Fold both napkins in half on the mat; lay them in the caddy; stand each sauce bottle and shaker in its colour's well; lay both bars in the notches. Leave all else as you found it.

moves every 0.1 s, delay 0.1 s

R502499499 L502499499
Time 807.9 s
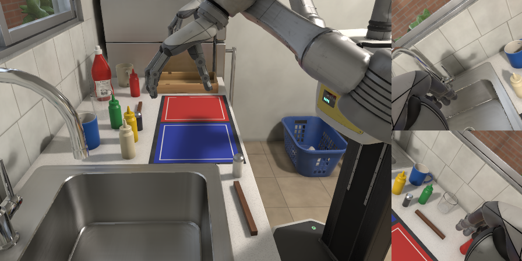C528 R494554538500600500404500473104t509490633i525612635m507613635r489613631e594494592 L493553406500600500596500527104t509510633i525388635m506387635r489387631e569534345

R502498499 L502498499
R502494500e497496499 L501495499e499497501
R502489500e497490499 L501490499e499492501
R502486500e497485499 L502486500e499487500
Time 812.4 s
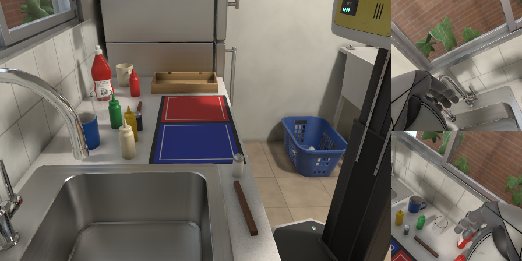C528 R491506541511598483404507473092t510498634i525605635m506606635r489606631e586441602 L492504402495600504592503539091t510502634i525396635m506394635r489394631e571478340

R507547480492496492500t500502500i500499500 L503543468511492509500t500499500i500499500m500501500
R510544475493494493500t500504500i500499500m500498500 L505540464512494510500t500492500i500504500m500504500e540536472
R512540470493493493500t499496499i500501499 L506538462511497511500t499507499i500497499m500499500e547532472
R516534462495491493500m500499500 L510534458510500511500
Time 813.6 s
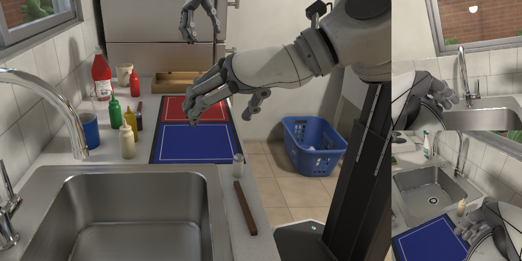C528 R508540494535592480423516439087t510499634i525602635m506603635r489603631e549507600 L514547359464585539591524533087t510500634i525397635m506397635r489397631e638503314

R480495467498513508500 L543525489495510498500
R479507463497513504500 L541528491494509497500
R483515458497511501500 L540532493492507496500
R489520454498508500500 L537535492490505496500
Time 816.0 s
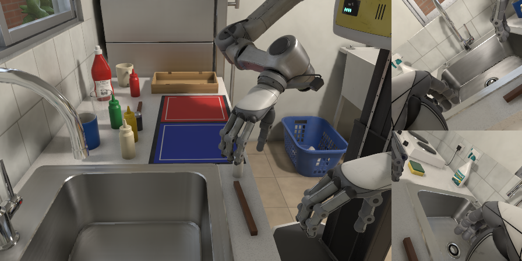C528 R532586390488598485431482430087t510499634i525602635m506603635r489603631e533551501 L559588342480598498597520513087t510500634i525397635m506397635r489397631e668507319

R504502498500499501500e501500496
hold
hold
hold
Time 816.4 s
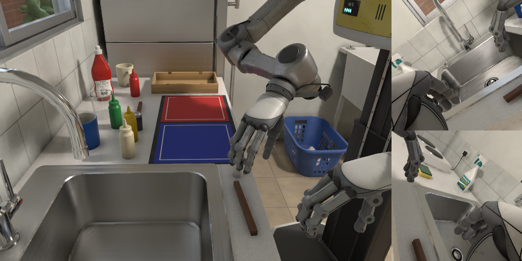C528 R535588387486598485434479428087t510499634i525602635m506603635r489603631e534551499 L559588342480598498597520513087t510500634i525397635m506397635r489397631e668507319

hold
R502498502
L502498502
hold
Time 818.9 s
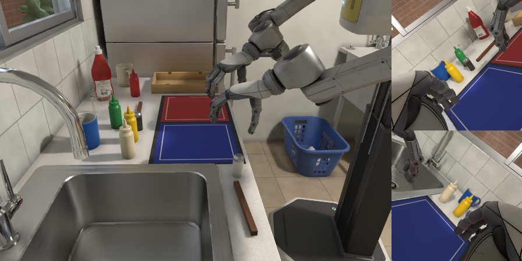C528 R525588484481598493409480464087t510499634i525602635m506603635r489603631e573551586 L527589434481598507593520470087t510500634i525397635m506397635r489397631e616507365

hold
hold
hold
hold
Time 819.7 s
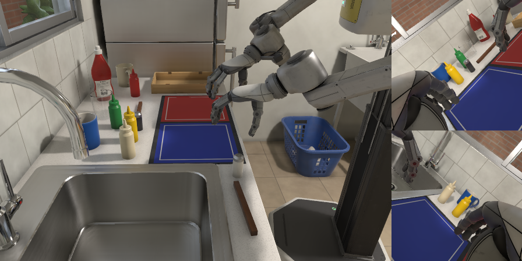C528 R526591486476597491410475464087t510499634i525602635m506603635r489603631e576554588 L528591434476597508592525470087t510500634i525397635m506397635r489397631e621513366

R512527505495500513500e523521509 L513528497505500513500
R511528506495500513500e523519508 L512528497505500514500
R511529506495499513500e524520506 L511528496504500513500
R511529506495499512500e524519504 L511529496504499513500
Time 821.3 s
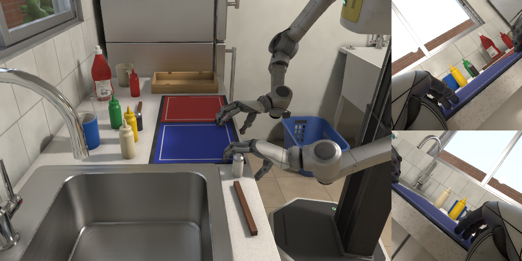C528 R532624489440576476430435471089t510499634i525604635m506604635r489603631e598572589 L534624431438576520572565476088t510500634i525396635m506396635r489397631e662578425

Ri500498501
R501501501 L501501501
R502501501m500498500 L502502501500500499500m500502500
R504501501i500497500 L504502501i501503500
R506501501m500497500e499500500 L506501501
R507501501i500496500 L507500501m501504501
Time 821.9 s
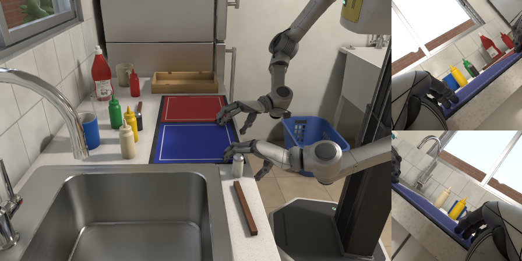C528 R532624489440576476430435472089t510499634i525605635m506604635r489603631e598573589 L534624431438576520572565476089t510500634i524395635m506395635r489397631e663578426

R507500501i500495501m500495501 L507500501i501505501m501505501
R508500501 L508500501i500506501m501506501
R508500501i500494501 L508501501m501507500
R508501501m501494500 L508501500i500506501m500507500
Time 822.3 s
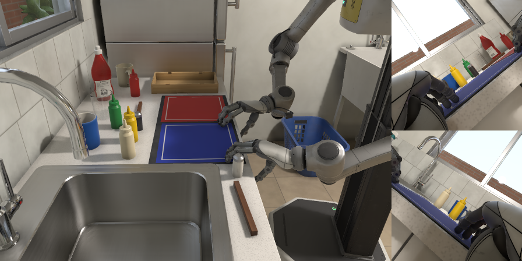C528 R534624489440576476429435472089t510499634i525604635m506605635r489603631e598573590 L537624431439576520573565476089t510500634i525395635m507394636r489397631e665578426

R508501501 L507501500m500508500
R508501501m500494500 L507501500i500507501m500508500
R507501500i500494501m500494500 L508501500m500508500
R507501500 L508501500i500507501m500508500
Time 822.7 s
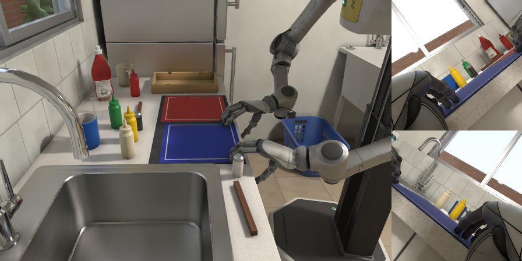C528 R537624490440576476430435472089t510499634i525604635m507604635r489603631e600574590 L539624431439576520572565476089t510500634i525396635m507395635r489397631e667577427

R508501501m500493500 L508501500i500507501m500508500
R508501501 L508501501m500509500
R508501501 L508501501i500507501
R508502501i501494501 L508502501i500508501
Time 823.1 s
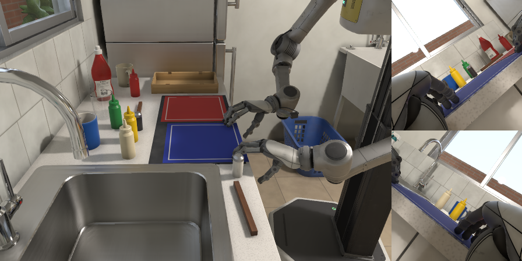C528 R539624489440576476430435472088t510499634i525603635m506604635r489603631e601574591 L541624431438576520572565476088t510500634i525396635m506396635r489397631e669576427

R508502501 L508502500
R508501501 L508501500m500509500
R508501501m501493499 L508502500
R508501501i500493500m501492499 L508502500
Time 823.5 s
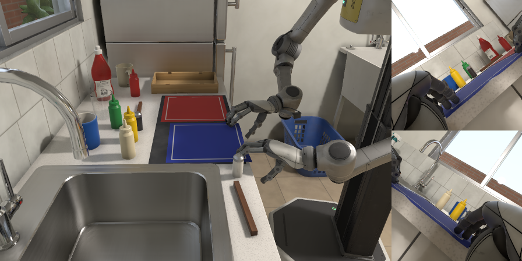C528 R541624490440576476430435472088t510499634i525603635m506604635r489603631e602575591 L543624432438576520572565476087t510500634i525397635m506397635r489397631e671576428

R508501501 L509502501
R508501501m500493500 L509502501m501509500
R508502501e500500501 L508502500
R508502501 L508502500
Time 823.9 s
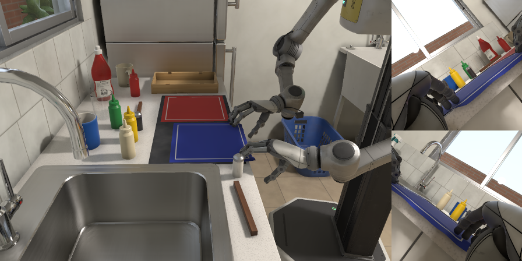C528 R544624490440576476430435472087t510499634i525602635m507602635r489603631e604576592 L546624432438576520572565476087t510500634i525397635m506397635r489397631e673575429

R507501500i499494501 L508502501i499508501
R507501500m500494501 L507502501
L506502500
R504502501i500496501m500494501 Lm500510500
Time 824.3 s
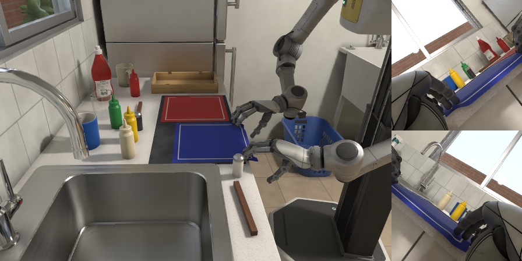C528 R546624490440576476430435472087t510499634i525601635m507603635r489603631e604576592 L548624432438576520572565476087t510500634i525398636m507397635r489397631e675575429

hold
Li500505501
Li500504500
Ri500497501m500492500
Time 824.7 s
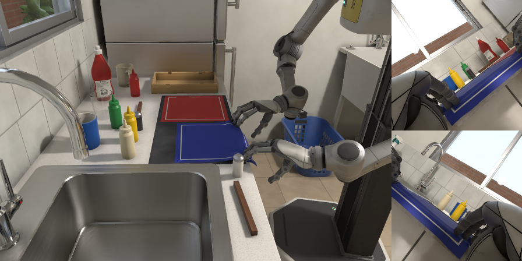C528 R547624490439576476430435472087t510499634i525601636m507604636r489603631e604576592 L548624432438576520572565476086t510500634i524399636m507397635r489397631e675575429

hold
R501501500t500503500i500497500m500497500r500498500 L502501500t500498500i500503500m499505500r500502500
R500498500t500504501i499500500m500499500r500495500 L501498501500500500500t500497500i500502500m499502500r500505500
R499495500500500501500t500508501i500498500m500498500 L499495501501500501500t500492501i500504501m500503500r500507500
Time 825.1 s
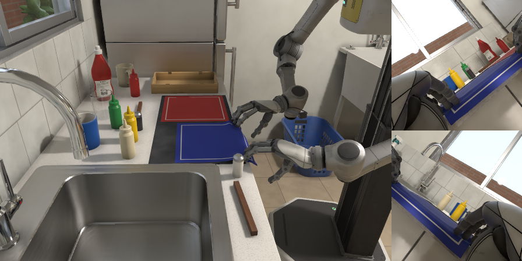C528 R547624490440576476430435472085t510501634i525601636m507603636r489602631e604576592 L549624432438576520572565476084t510499634i525400635m507397635r489398631e675575429

R498495499499500503500t500509501i500497501m500497500r500497500 L498495501501500503500t500491501i500505501m500503500r500506500e497504510
R498498499498500505500t500507500i500497500m500498500 L497498502501500505500t500493500i500504500e495507516
R497500500497500506500t500497499i500500499m500498500r500497500 L497500502502500506500t500502499i500500499m500502500
R496500500497500507500t500498499i500498499m500495500r500495500 L497500502503500507500t500501499i500501499m500505500r500502500
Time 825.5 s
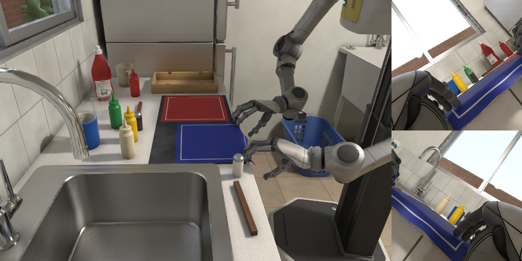C528 R545623489436572474433431473074t512510635i525598636m506600636r489598631e604576591 L547623432434572522568569477071t512490635i524406636m506401635r489405631e674576433

R496500499497500508500t500501500i500497500r500495500 L496500502503499508500t500499500i500503500m500505500r500503500
R496501499497500508500t501504500i500495500m500495500r500495500 L496501501503499508500t501496500i500505500m500505500r500504500
R496500500497500508500t501504500i500495500m500495500r500496500 L496501502503500509500t501495500i500505500m500505500r500504500
R497500500496500509500t501503500i500496500m500495500r500495500 L496500502502500509500i500505500m500505500r500504500
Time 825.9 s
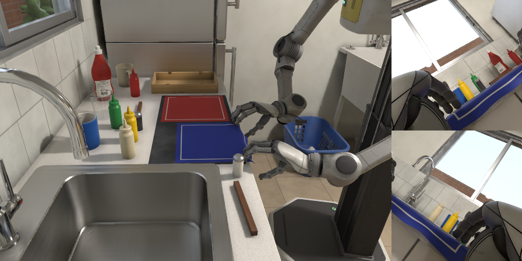C528 R543623488428563471442422477069t512510634i525594636m506595636r489591631e603576588 L545622433426562524559578481066t512490634i525409635m506407635r489409631e670580440

R497500500496500508500t501504500i500495500m500495500r500496500 L496500502502500508500t501496500i500504500m500505500r500504500
R497500499497500507500t501504500i500495500m500495500r500496500 L497499502503500507500t501496500i500504500m500505500r500504500
R497499499498500507500t501504500i500495500m500495500r500496500 L497499501502500506500t501496500i500504500m500505500r500504500
R498499500498500506500t501504500i500495500m500495500r500495500 L497499501502500505500t501496500i500505500m500505500r500505500
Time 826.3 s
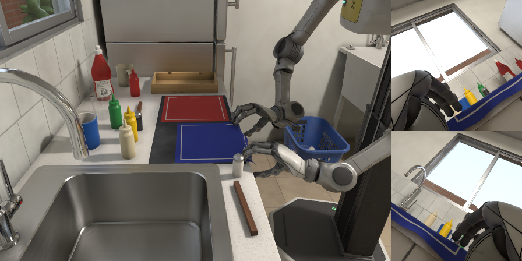C528 R540622488421552468452415481058t513514634i525588636m506588636r489586631e603576584 L542622433419552527549585484055t513485634i524415635m506413635r489414631e665583445

R498498500499500504500t501504500i500495500m500494500r500496500 L498498501501500504500t501496500m500505500r500504500
R498497500499500502500t501504500i500495500m500494500r500496500 L499497502501500503500t501496500i500504500m500505500r500505500
R499497500t501504500i500495500m500494500r500496500 L499497502t501496500i500504500m500504500r500504500
R501497501t501504500i500495500m500495500r500495500 L500497501t501496500i500505500m500505500r500505500
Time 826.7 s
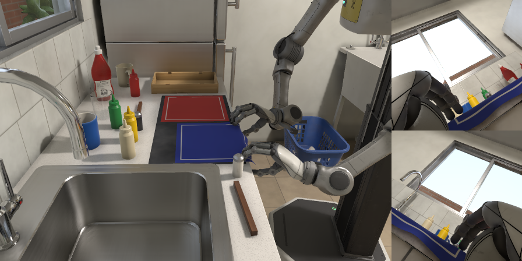C528 R539621487418547467456412483046t513519634i525582636m506580636r489581631e602576582 L541622433416547528545588486044t514480634i524420635m506420635r489420631e662584446

R502496501t501504500i500495500m500496500r500496500 L502496501i500504500m500504500r500504500
R502496500t501504500i500495500m500496500r500496500 L503496501t501497500i500504500m500505500r500504500
R502497500t501504500i500495500m500496500r500496500 L502496501t501497500i500504500m500504500r500504500
R502497500t501504500i500495500m500495500r500495500 L502496501t501496500i500505500m500504500r500504500
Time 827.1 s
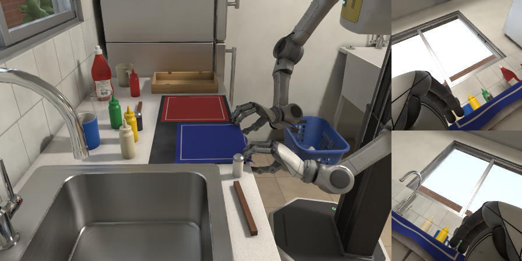C528 R539620487418547467456412483035t514524634i525575636m506575636r489575631e602576582 L541620434416547527545588486034t514476634i524425635m506426635r489425631e662584446

R502496500t501504500i500495500m500496500r500496500 L502497502i500504500m500504500r500504500
R503496500t501504501i500495500m500496500r500496500 L502497502t501496500i500504500m500504500r500504500
R503497501t501504501i500496500m500496500r500496500 L503496501i500504500m500504500r500504500
R503497501t501504500i500496500m500495500r500495500 L503496501t501495500i500505500m500504500r500505500
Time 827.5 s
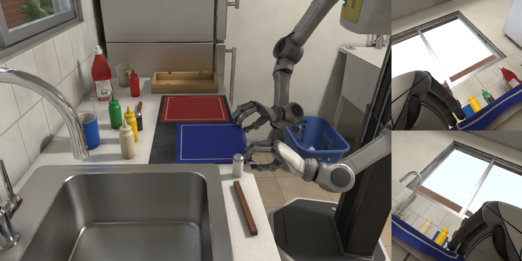C528 R540619487418547467456412482024t515529635i525569636m506569636r489570631e602576583 L542619434416547527545588486024t515471634i524431635m506431635r489430631e663583446

R502496500t501506500i500496500m500496500 L502496502i500504500m500504500
R502496500t501506500i500495500m500496500r500496500 L502496502t501496501i500504500m500505500r500504500
R502496500t501505500i500496500m500496500r500496500 L503496501t500497501i500504500m500504500r500504500
R503497500t501506500i500496500m500495500r500495500 L503496501t501496500i500505500m500505500r500505500
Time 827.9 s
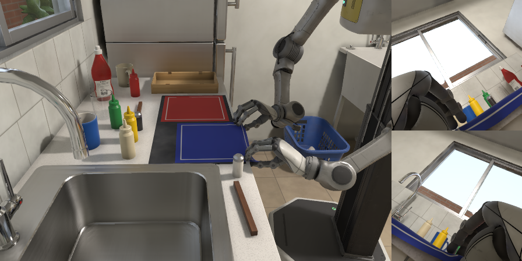C528 R540618487418547467456412482012t516536635i525563636m506564636r489564631e602576583 L542618434416547527545588486014t516467634i524436636m506437636r489436631e664583447

R503497500t501505500i500494500m500494500r500495500 L503497501t501494500i500506500m500505500r500505500
R502497501t501505500i500494500m500494500r500495500 L502497501t501494500i500506500m500505500r500505500
R501497501t501505500i500493500m500494500r500495500 Lt501495500i500506500m500506500r500505500
Rt501505500i500493499m500494500r500495500 L501498501t501494500i500506499m500506500r500505500
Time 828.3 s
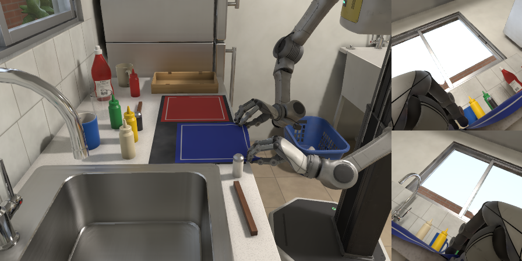C528 R541617487418547467456412483000t517541635i525557636m506557636r489558631e602576584 L543617434416547527545588486001t517460635i525443636m506443636r489442631e666583447

R502496501501500498500t501507499m500494499r500495500 L502495501499500497500t501495500i500505499m500506500r500505500
R502493501502500495500t501507499i499497499m500497498r500496500 L502492501498500495500t501493500r500504500
R503491501503500494500t501510497i498495498m500495497e496497510 L502490501497500494500i499502499m500503498
R503489501503500493500t502514495i498492497m500494497 L503490500497500493500t502489496i499505498m500504497
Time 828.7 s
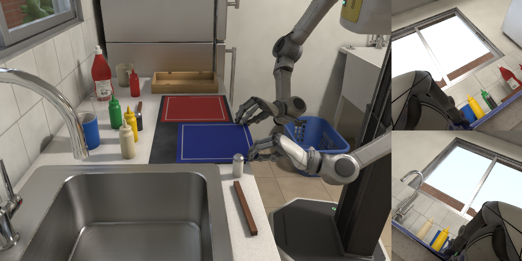C528 R541615487421552468452415481000t517542636i525556636m507555637r489552632e602575586 L543615434419552527549586484000t517460636i525447635m507446637r489448632e668582445

R502489501502500493500t502516494i498490496m499493496 L503490500498500493500t502484495i498507497m500506497
R502490501502500494500t502516495 L503490501498500494500t502481494i498508497
R502491500502500495500t502516495m499493497 L502490500498500494500t502481494m499506497
R502493501502500495500t502516495 L502492501498500495500t502481494
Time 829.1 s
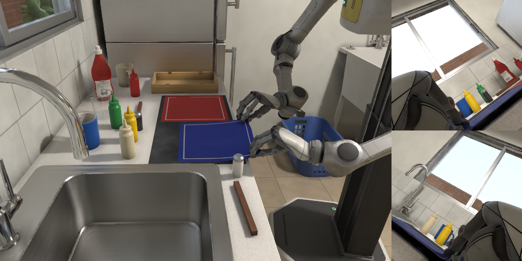C528 R542611487427561470443421477000t517542635i526555636m506555637r489551632e601575590 L544611434425561525558579481000t517460636i525448635m507447637r489448632e673579440

R502496501t502516495 L502495501t502481494
Rt502516495i497491497 Lt502481494
Rt502516495 L501499501500500500500t502481494
R501499501t502516495 Lt502481494
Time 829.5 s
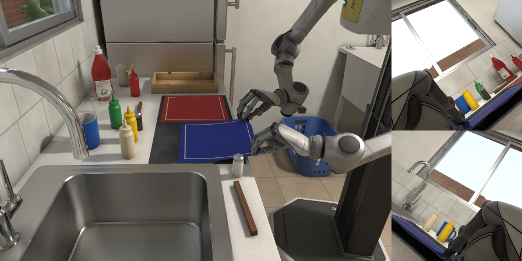C528 R543610487429564471441423476000t517542636i526555636m506555637r489551632e601574591 L544610434427564524561577480000t517460636i525448635m507447636r489448632e675577436

Rt502516495 Lt502481494
Rt502516495 Lt502481494
Rt502517495 Lt502481494
Rt502517495 Lt502481494
Rt502517494 Lt502481494
Rt502517494 Lt502481494
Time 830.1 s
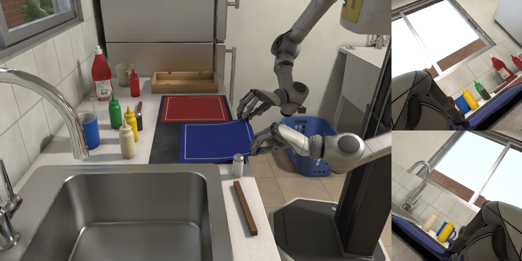C528 R543610487429564471441423476000t517542636i526554636m507555637r489551632e601574591 L544610434427564524561577480000t517460636i525448635m507447636r489448632e675577436

Rt502517494 Lt502481494
Rt502517494 Lt502481494
Rt502517494 Lt502481494
Rt502517494 Lt502481494
Rt502517494 Lt502481494
Rt502517494 Lt502481494
Rt502517494 Lt502481494
Rt502517494 Lt502481494
Rt502517495 Lt502481494
Rt502517495 Lt502481494
Rt502517494 Lt502481494
Rt502517494 Lt502481494
Rt502517494 Lt502481494
Rt502517494 Lt502481494
Rt502517494 Lt502481494
Rt502517494 Lt502481494
Rt502517494 Lt502481494
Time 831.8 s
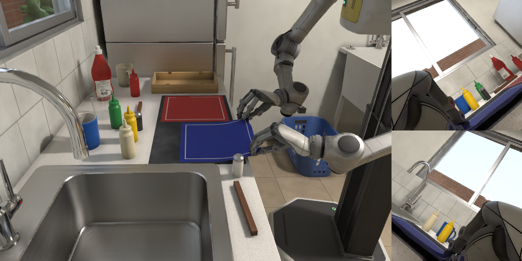C528 R543610487429564471441423476000t517542636i526554636m506555637r489551632e601574591 L544610434427564524561577480000t517460636i525448635m507447636r489448632e675577436

Rt502517494 Lt502481494
Rt502517495 Lt502481494
Rt502517495 Lt502481494
Rt502517494 Lt502481494
Rt502517494 Lt502481494
Rt502517494 Lt502481494
Rt502517494 Lt502481494
Rt502517494 Lt502481494
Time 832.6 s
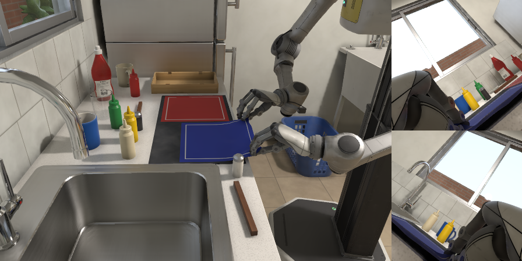C528 R543610487429564471441423476000t517542636i526554636m506555637r489551632e601574591 L544610434427564524561577480000t517460636i525448635m507447636r489448632e675577436

Rt502517494 Lt502481494
Rt502517494 Lt502481494
Rt502517495 Lt502481494
Rt502517495 Lt502481494
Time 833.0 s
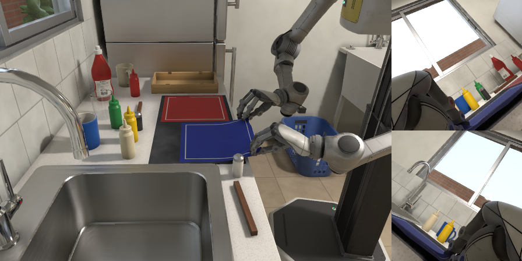C528 R543610487429564471441423476000t517542636i526554636m506555637r489551632e601574591 L544610434427564524561577480000t517460636i525448635m507447636r489448632e675577436

Rt502517494 Lt502481494
Rt502517494 Lt502481494
Rt502517494 Lt502481494
R503497501t502517494 L503497500t502481494
R511491501500500501500t502517494 L511491500501500502500t502481494e508498508
R520485502499500502500t502517494 L520485501501500505500t502481494
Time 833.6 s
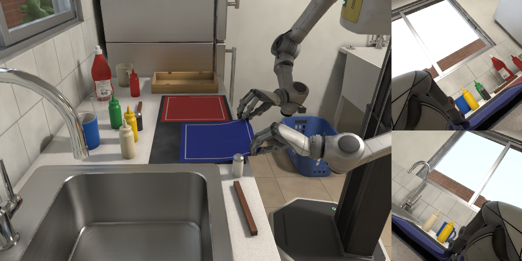C528 R543610487429564471441423476000t517542636i526554636m506555637r489551632e601574591 L545610434427564524561577480000t517460636i525448635m507447636r489448632e675577436

R526481502498500504500t502517494 L526481501502500506500t502481494
R527479502499500504500t502517494 L528479501502500506500t502481494
R527479502499500504500t502517495e507503505 L528479501502500507500t502481494
R526480502498500504500t502517495e506502504 L526480500502500507500t502481494e522487505
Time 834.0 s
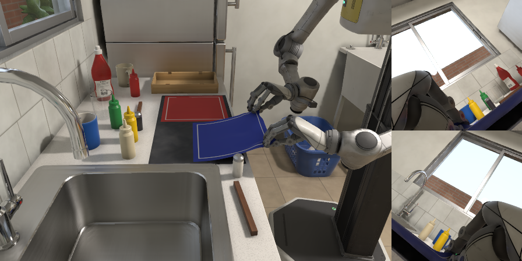C528 R553602487426561470444420477000t517542635i526554636m506555637r489551632e605576594 L555602434422558525555581482000t517460636i525448635m507447636r489448631e683574442

R522483501498500503500t502517494 L523483501502501505500t502481494
R517486501499500503500t502517494 L518487500502501504500t502481494
R510492501t502517494 L510493500t502481494
Rt502517494 Lt502481494
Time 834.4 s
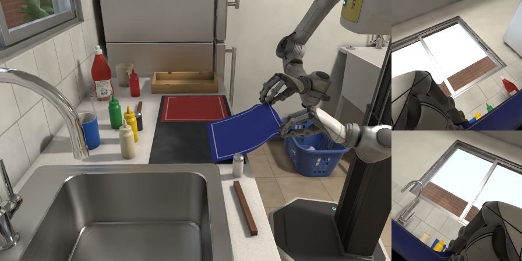C528 R562594488423556469448417479000t517542636i526554636m506555637r489551632e608577596 L564595434418551527548586484000t517460636i525448635m507447636r489448631e692568445

Rt502517494 L500499501t502481494
Rt502517494 Lt502481494
Rt502517494 Lt502481494
Rt502517495 Lt502481494
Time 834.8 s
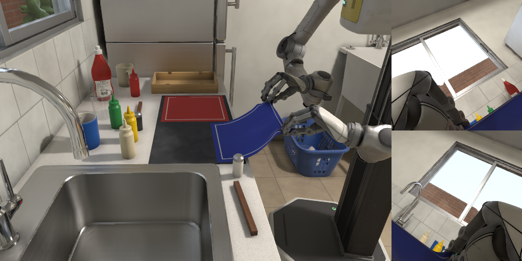C528 R562594488423556469448417479000t517542636i526554636m506555637r489551632e609578596 L565594435418550527548586484000t517460636i525448635m507447636r489448631e692568445

Rt502517495 Lt502481494
Rt502517494 Lt502481494
R503499501t502517494 L502499500t502481494
R504499501t502516494 Lt502481494
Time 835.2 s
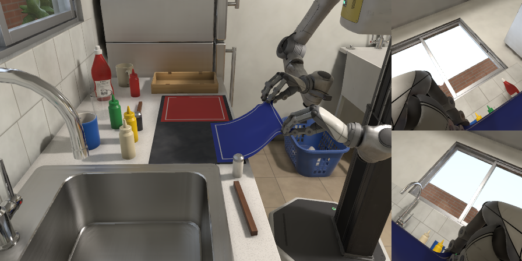C528 R563594488423556469448417479000t517542636i526554636m506555637r489551632e608577596 L565594435418550527548586484000t517460636i525448635m507447636r489448631e692568445

R504500501t502517494 L502499501t502481494
R503500501t502517494 L502499501t502481494
Rt502517495 Lt502481494
Rt502517495 Lt502481494
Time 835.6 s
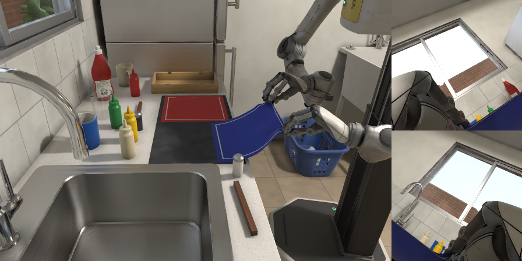C528 R564594488423556469448417479000t517542636i526554636m506555637r489551632e609578596 L565594435418550527548586484000t517460636i525448635m507447636r489448631e692568445

Rt502517495 Lt502481494
Rt502517494 Lt502481494
Rt502517494 Lt502481494
Rt502516494 Lt502481494
R498497500501500497500t502517494 L498498501499500497500t502481494
R495495500502500494500t502517494 L496495501498500494500t502481494
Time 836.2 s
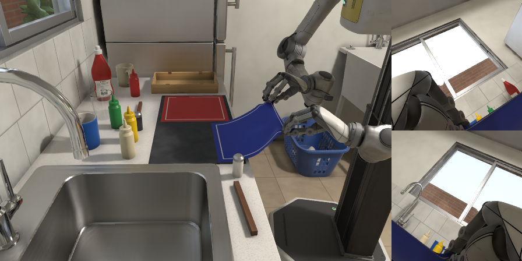C528 R564594488423556469448417479000t517542636i526554636m506555637r489551632e609578596 L565594435418551527548586484000t517460636i525448635m507447636r489448631e692568445

R493494500503500492500t502517495 L494493500497500491500t502481494
R491493501504500490500t502517495 L492493500496500489500t502481494
R490493500505500488500t502517494e492496499 L490493500495500488500t502481494
R489493500505500488500t502517494 L489493500495500487500t502481494
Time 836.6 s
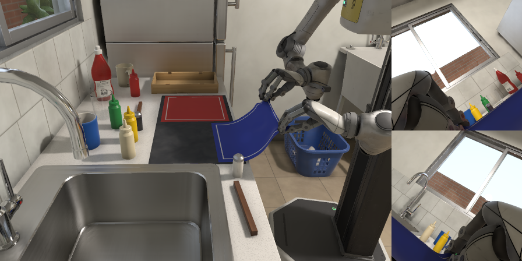C528 R560592488432568472437427474000t517542636i526554636m506555637r489551632e608577596 L562592434427564524561577480000t517460636i525448635m507447636r489448631e694565435

R488493500505500488500t502516494 L488493500495500486500t502481494
R487494500505500487500t502516494 L488493501495500486500t502481494
R486495500505500487500t502516494 L487494501495500486500t502481494
R486495500505501487500t502517495 L486494501495500486500t502481494
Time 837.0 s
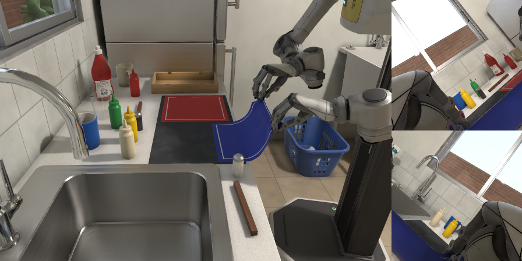C528 R554591487447582478424443469000t517542635i526554636m506555637r489551632e604575594 L557591434442579519575561475000t517460636i525448635m506447636r489448631e688553408

R485495500505501487500t502517495e482491490 L485495501495500486500t502481494
R484497501506500486500t502517495 L485496501495500485500t502481494
R484498501506500486500t502516494 L484497502494500485500t502481494
R483498501505500487500t502516494i497490496 L484499501494500485500t502481494
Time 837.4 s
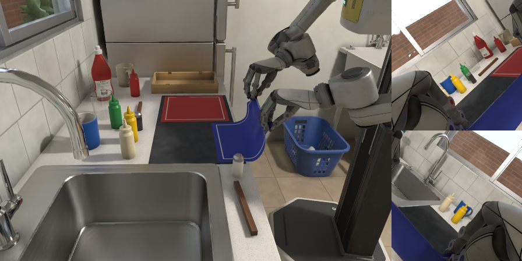C528 R548590487465593486414463465000t517543636i526555636m506555637r489551632e597572590 L550590434462591514587541472000t517460636i525448635m506447636r489448631e662530375

R483499501505500487500t502516494 L483500500494500485500t502481494
R482501500506500486500t502516495 L483500500494500485500t502482494
R481503500506500486500t502516495 L482502499494500485500t502482494
R480504500505500487500t502516495e480484487 L480504499495500486500t502482494
